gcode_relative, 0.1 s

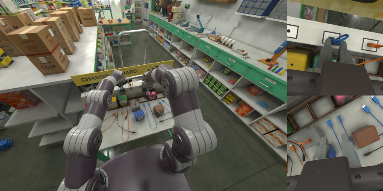R 507 -205 230, 33 -10 -94, -30 -96 0, 26. L 693 -9 194, 51 0 -86, 1 -100 0, 16. Base. Camera 19 -23 775, 64 -19 -75, -29 -96 0

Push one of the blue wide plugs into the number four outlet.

T2 G91 G1 X-1.1 Y-2.6 Z-2.4 A0.0 B0.0 C0.0 S0.0
